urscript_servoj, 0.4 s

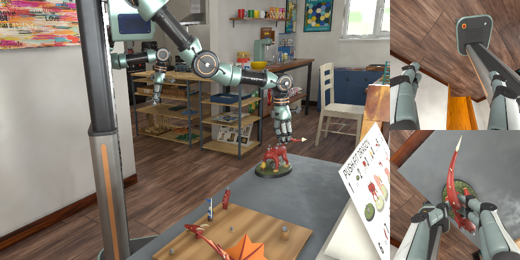R joints 33 -1 47 -3 -76 87, 590 -241 903, 6 -5 -100, 7 -100 5, 1, tips 0 -10 144, 12 9 146, -12 8 146. L joints -44 9 141 9 -110 89, 135 249 1006, -23 -1 -97, -15 -99 5, 126, tips 0 75 145, 12 -74 147, -12 -74 147. Torso joints 928. Base. Camera -5 -1337 1323, 20 94 -29, 97 -22 -3
servoj([0.5765, -0.0120, 0.8120, -0.0576, -1.3312, 1.5182]) # right
rq_move(253) # right
set_thumb([0.000, -0.010, 0.144]) # right
set_index([0.012, 0.009, 0.146]) # right
set_middle([-0.012, 0.008, 0.146]) # right
servoj([-0.7628, 0.1526, 2.4570, 0.1536, -1.9175, 1.5476]) # left
rq_move(0) # left
set_thumb([0.000, 0.075, 0.145]) # left
set_index([0.012, -0.074, 0.147]) # left
set_middle([-0.012, -0.074, 0.147]) # left
set_torso([0.928])
set_base([0.000, 0.000, 0.0000])

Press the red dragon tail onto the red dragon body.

servoj([0.5724, -0.0106, 0.8209, -0.0556, -1.3338, 1.5169]) # right
rq_move(217) # right
set_thumb([0.000, -0.020, 0.145]) # right
set_index([0.012, 0.019, 0.146]) # right
set_middle([-0.012, 0.019, 0.147]) # right
servoj([-0.7663, 0.1526, 2.4581, 0.1529, -1.9146, 1.5473]) # left
set_base([0.000, 0.000, -0.0002])
